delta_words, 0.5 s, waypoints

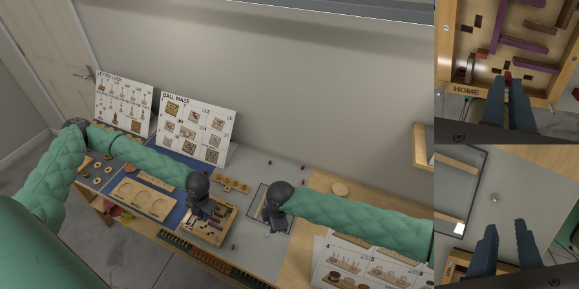R 167 848 387, 0 100 0, 12 0 -99, 21. L -85 906 455, 4 100 -8, 90 -7 -44, 7. Base. Camera 989, -3 73 69, 100 4 0

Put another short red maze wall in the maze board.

R up 1 away 1 tipaway 0 L right 2 down 16 near 6 cw 1 close 7 B500500499
